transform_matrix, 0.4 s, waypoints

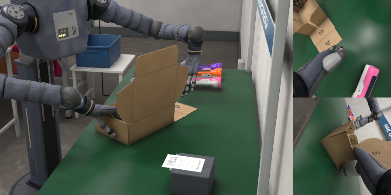R 518 -164 786, 51 12 -85, -3 99 11, 6, tips 12 43 123, 21 64 125, 4 64 125, -12 63 122, -28 64 110. L 511 384 833, 5 53 -85, 6 84 53, 49, tips 46 -84 63, 27 -143 97, 4 -153 102, -17 -145 97, -39 -125 83. Base. Camera 1456 -1182 1478, -57 73 -37, 79 61 -1
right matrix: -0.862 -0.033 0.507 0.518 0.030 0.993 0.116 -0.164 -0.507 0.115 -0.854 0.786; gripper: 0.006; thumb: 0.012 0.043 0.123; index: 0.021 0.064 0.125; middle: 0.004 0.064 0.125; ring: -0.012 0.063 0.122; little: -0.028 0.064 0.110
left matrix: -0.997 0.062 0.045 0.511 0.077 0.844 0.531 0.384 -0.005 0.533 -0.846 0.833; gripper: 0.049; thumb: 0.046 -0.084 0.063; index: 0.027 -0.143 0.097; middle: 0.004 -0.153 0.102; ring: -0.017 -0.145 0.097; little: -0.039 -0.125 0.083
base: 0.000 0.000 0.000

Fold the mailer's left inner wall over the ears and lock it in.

right matrix: -0.858 -0.039 0.512 0.518 0.021 0.994 0.111 -0.164 -0.513 0.106 -0.852 0.775; gripper: 0.000; thumb: 0.016 0.051 0.121; index: 0.021 0.062 0.124; middle: 0.004 0.062 0.124; ring: -0.012 0.064 0.121; little: -0.027 0.064 0.109
left matrix: -0.997 0.063 0.045 0.514 0.077 0.845 0.529 0.382 -0.004 0.531 -0.847 0.831; thumb: 0.046 -0.084 0.064; ring: -0.017 -0.144 0.097; little: -0.039 -0.126 0.082
